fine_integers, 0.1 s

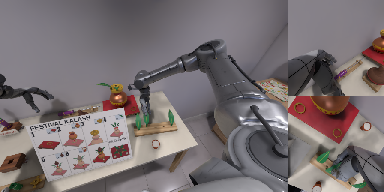R 527 -246 837, -79 15 -60, 56 -21 -80, 0, tips 18 44 133, 25 59 135, 6 61 134, -11 57 132. L 803 293 923, -22 -32 -92, -92 38 8, 99, tips 9 7 134, 25 -109 135, 6 -109 135, -12 -110 131. Base. Head -26 42. Camera 133 -36 1398, 66 -33 -67, -44 -90 0
52739,-24596,83733,-18673,-14020,7964,0,1760,4417,13292,2484,5899,13483,624,6076,13434,-1127,5715,13154,80278,29281,92333,15548,-22837,2105,9909,925,671,13351,2469,-10861,13520,632,-10855,13543,-1174,-10965,13147,0,0,0,-4550,7330

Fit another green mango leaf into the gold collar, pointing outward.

55106,-24546,88434,-19680,-11908,6619,0,1761,5319,12986,2349,5185,13170,622,5762,13322,-1128,5661,13154,80253,29281,92360,15553,-22842,2108,9944,874,695,13380,2468,-10863,13519,632,-10852,13548,-1175,-10967,13144,-2,1,4,-4530,7327
